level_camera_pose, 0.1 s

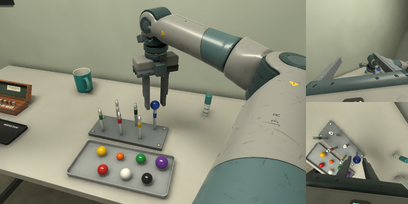R 10 400 568, 0 100 0, 93 0 37, 45. L -206 58 574, 80 10 59, 59 -29 -75, 128. Camera 529, 0 57 82, 100 -1 0
R502600392500600500593500537045 L449514393580510559559471425128

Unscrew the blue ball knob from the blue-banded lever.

R502600392500600500600500509046 L449514393580509559559471425128
